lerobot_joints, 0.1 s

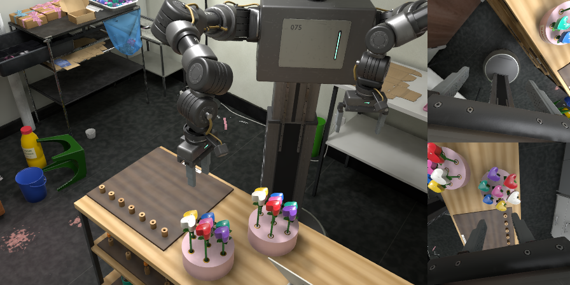R joints 113 27 -124 72 -75 27 -108, 623 -329 326, 0 -1 -100, 86 -50 0, 49. L joints 128 14 -121 136 -51 12 -153, 365 131 321, 0 0 -100, 0 -100 0, 110. Torso joints 889. Camera 1430 -232 1043, -80 -6 -60, -7 100 0
{"right_j1.pos": 113.2, "right_j2.pos": 27.1, "right_j3.pos": -124.3, "right_j4.pos": 71.5, "right_j5.pos": -74.9, "right_j6.pos": 26.7, "right_j7.pos": -108.1, "right_grip.pos": 44, "left_j1.pos": 128.1, "left_j2.pos": 14.1, "left_j3.pos": -120.6, "left_j4.pos": 136.3, "left_j5.pos": -50.6, "left_j6.pos": 12.5, "left_j7.pos": -153.4, "left_grip.pos": 100, "t1.pos": 888.6}

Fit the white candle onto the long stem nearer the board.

{"done": true}
